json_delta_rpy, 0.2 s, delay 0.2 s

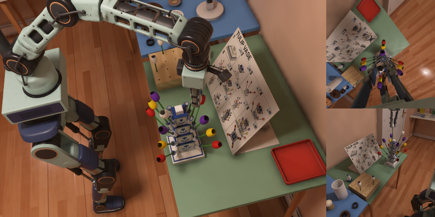R 552 -298 357, -1 10 -99, -42 -90 -9, 27. Base. Camera 437 -905 1212, 1 57 -82, 97 -20 -13

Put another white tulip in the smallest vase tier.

{"arm": {"position": {"x": -2.2, "y": 2.9, "z": -16.0}, "grip": 0.16}}
